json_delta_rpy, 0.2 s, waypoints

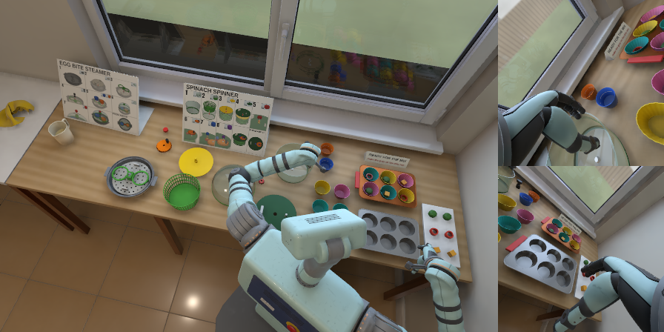R 415 -271 223, 0 1 -100, 98 18 0, 81, tips 13 -10 103, 18 89 104, 3 90 105. L 556 260 140, 0 0 -100, -98 -18 0, 44, tips 13 -11 105, 18 -67 105, 4 -67 105. Base. Camera -223 13 1354, 41 31 -86, 65 -76 3

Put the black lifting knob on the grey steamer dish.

{"right": {"position": {"x": 0.5, "y": 0.7, "z": 0.0}, "rotation": {"roll": -0.2, "pitch": 0.0, "yaw": 0.0}, "thumb": {"thumb_x": -0.1, "thumb_y": 0.1, "thumb_z": 0.0}, "index": {"index_x": 0.0, "index_y": -0.1, "index_z": 0.0}, "middle": {"middle_x": 0.0, "middle_y": -0.1, "middle_z": 0.0}}, "left": {"position": {"x": 0.4, "y": 0.7, "z": -0.6}, "rotation": {"roll": -0.1, "pitch": 0.0, "yaw": 0.0}, "grip": 0.56, "thumb": {"thumb_x": 0.2, "thumb_y": 0.7, "thumb_z": 0.0}, "index": {"index_x": 0.0, "index_y": -0.1, "index_z": 0.0}, "middle": {"middle_x": 0.0, "middle_y": -0.1, "middle_z": 0.0}}, "base": {"forward": 8.0, "left": -13.9, "turn_left": -0.2}}
